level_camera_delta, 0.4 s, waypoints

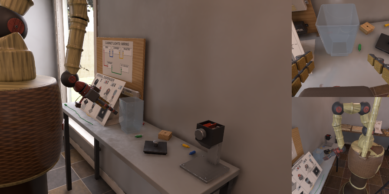R -169 366 1106, 66 65 38, 51 -1 -86, 132. Camera 511, 1 25 97, 100 -5 0

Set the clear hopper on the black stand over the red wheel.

R579568554
